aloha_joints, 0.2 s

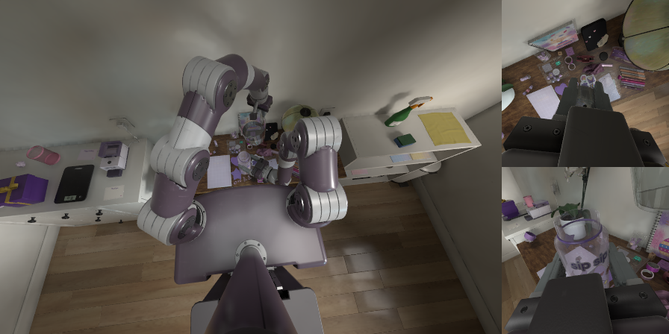R joints -1 60 84 53 -49 -92 -14, 360 -13 934, 61 77 -15, 79 -62 3, 65. L joints -33 49 2 80 -1 34 1, 519 -111 1109, 21 -13 -97, -55 -84 -1, 26. Torso joints 884. Camera 1 -8 1734, 37 -4 -93, -11 -99 0
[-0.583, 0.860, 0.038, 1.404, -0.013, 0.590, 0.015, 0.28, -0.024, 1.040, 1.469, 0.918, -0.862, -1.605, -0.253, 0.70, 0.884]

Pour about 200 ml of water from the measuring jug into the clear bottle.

[-0.583, 0.817, 0.094, 1.496, -0.016, 0.384, 0.019, 0.18, -0.024, 1.041, 1.469, 0.918, -0.862, -1.607, -0.253, 0.60, 0.884]
